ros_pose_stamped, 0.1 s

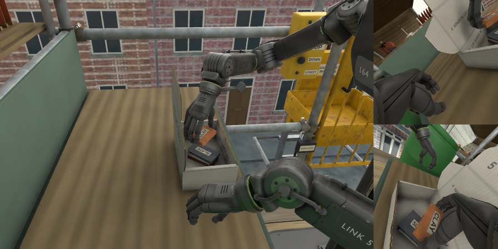R 509 -111 113, 0 5 -100, 64 77 4, 75, tips 14 -7 104, 18 80 105, 3 80 105, -11 80 102, -23 76 92. L 540 151 97, 19 -8 -98, -90 38 -21, 26, tips 13 -20 104, 18 -59 105, 3 -59 105, -10 -59 102, -23 -61 91. Base. Camera 624 498 559, -9 -83 -56, -99 10 1
right_pose: {position: {x: 0.5087, y: -0.1114, z: 0.1135}, orientation: {x: -0.339, y: -0.940, z: -0.025, w: 0.011}}
right_gripper: {position: 0.0745}
right_thumb: {thumb_x: 0.0136, thumb_y: -0.0068, thumb_z: 0.1039}
right_index: {index_x: 0.0177, index_y: 0.0802, index_z: 0.1050}
right_middle: {middle_x: 0.0035, middle_y: 0.0804, middle_z: 0.1049}
right_ring: {ring_x: -0.0111, ring_y: 0.0799, ring_z: 0.1020}
right_little: {little_x: -0.0234, little_y: 0.0756, little_z: 0.0915}
left_pose: {position: {x: 0.5403, y: 0.1514, z: 0.0972}, orientation: {x: -0.551, y: 0.828, z: -0.088, w: 0.058}}
left_gripper: {position: 0.0263}
left_thumb: {thumb_x: 0.0127, thumb_y: -0.0198, thumb_z: 0.1043}
left_index: {index_x: 0.0175, index_y: -0.0588, index_z: 0.1051}
left_middle: {middle_x: 0.0034, middle_y: -0.0586, middle_z: 0.1054}
left_ring: {ring_x: -0.0103, ring_y: -0.0589, ring_z: 0.1021}
left_little: {little_x: -0.0227, little_y: -0.0610, little_z: 0.0914}
base: {forward: 0.0000, left: 0.0000, turn_left: 0.000}

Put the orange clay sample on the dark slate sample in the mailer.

right_pose: {position: {x: 0.5094, y: -0.1041, z: 0.0751}, orientation: {x: -0.353, y: -0.935, z: -0.028, w: 0.018}}
right_gripper: {position: 0.0595}
right_thumb: {thumb_x: 0.0126, thumb_y: 0.0082, thumb_z: 0.1059}
right_index: {index_x: 0.0176, index_y: 0.0718, index_z: 0.1058}
right_middle: {middle_x: 0.0035, middle_y: 0.0771, middle_z: 0.1049}
right_ring: {ring_x: -0.0101, ring_y: 0.0769, ring_z: 0.1020}
right_little: {little_x: -0.0235, little_y: 0.0756, little_z: 0.0916}
left_pose: {position: {x: 0.5400, y: 0.1511, z: 0.0974}, orientation: {x: -0.551, y: 0.828, z: -0.088, w: 0.058}}
left_gripper: {position: 0.0261}
left_thumb: {thumb_x: 0.0128, thumb_y: -0.0201, thumb_z: 0.1042}
left_index: {index_x: 0.0177, index_y: -0.0591, index_z: 0.1054}
left_middle: {middle_x: 0.0034, middle_y: -0.0579, middle_z: 0.1052}
left_little: {little_x: -0.0228, little_y: -0.0603, little_z: 0.0913}
